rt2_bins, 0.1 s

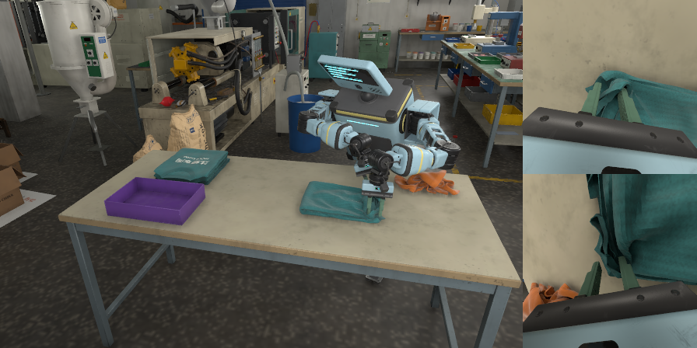R 474 218 39, 6 43 -90, 47 -81 -35, 31. L 649 298 35, 10 4 -99, 41 -91 1, 31. Base. Camera 1852 771 788, -68 -59 -43, -64 77 -3

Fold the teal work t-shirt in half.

0 128 129 133 128 128 128 160 128 129 133 128 128 128 160 128 128 128
